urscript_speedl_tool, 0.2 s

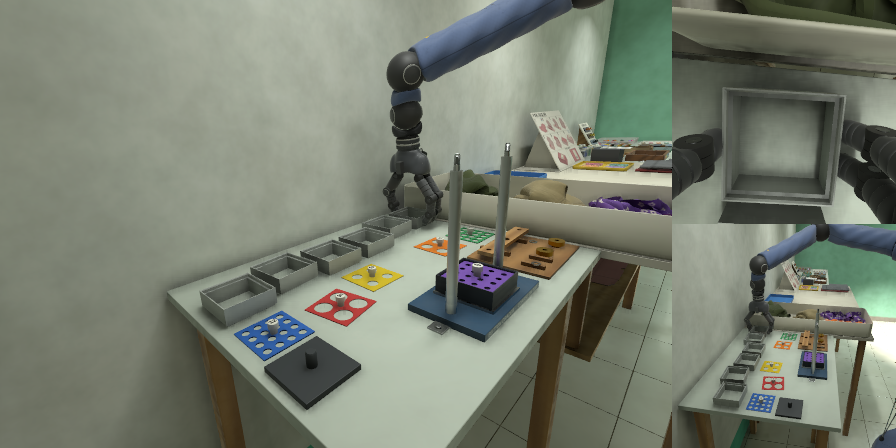R 195 256 904, 8 99 8, 70 0 -71, 86, tips 0 -57 176, 15 51 178, -15 51 178. Camera 286, -2 29 96, 100 6 0

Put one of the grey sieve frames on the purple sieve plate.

speedl(in_tool([0.002, 0.000, -0.001, 0.00, 0.00, 0.00]), a=5)
rq_move(137)
set_thumb([0.000, 0.000, 0.000])
set_index([0.000, -0.010, -0.004])
set_middle([0.000, -0.006, 0.001])
